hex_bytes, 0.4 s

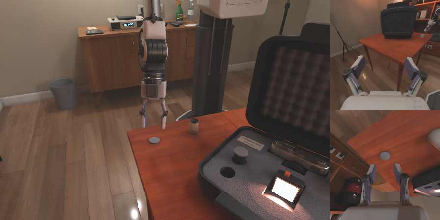R -40 413 597, -3 95 -30, 100 0 -10, 46. L 803 292 991, -44 7 -90, -89 12 44, 96. Camera 480, -1 52 85, 100 1 0

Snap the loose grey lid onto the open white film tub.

80C7FB8148008008008447E5805801800800800000
